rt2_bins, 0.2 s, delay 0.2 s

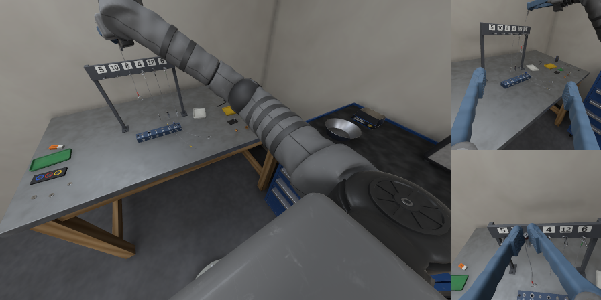R 816 -66 456, 95 9 -30, 10 -100 0, 6. L 513 317 323, 61 -79 -9, -79 -61 0, 124. Camera 88 -42 566, 58 -36 -73, -53 -85 0

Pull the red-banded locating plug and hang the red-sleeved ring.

0 142 129 142 127 122 127 255 128 128 128 128 128 128 0
